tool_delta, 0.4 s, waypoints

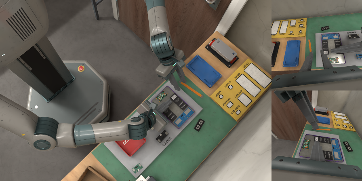R 147 1152 297, 56 63 54, 71 -1 -71, 0. L 196 1110 371, 39 86 -32, -64 1 -77, 34. Base. Camera 1179, 0 96 29, 100 0 0

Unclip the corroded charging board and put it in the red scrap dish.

R478498513501495501500 L465574493494503509516 B500500500
